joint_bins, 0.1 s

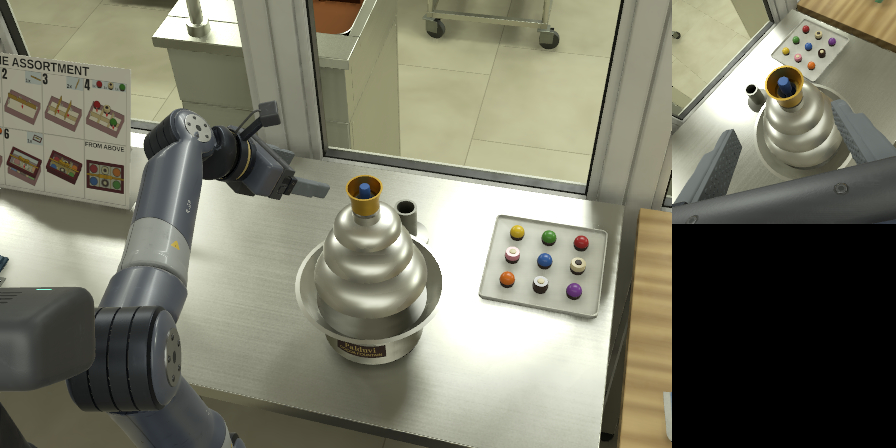R joints 30 -5 94 -41 64 -117, 318 -301 456, 9 -74 -67, -99 -12 0, 80. Torso joints 515. Base. Camera -531 40 1298, 63 -29 -72, -48 -87 -7

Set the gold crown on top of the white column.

done
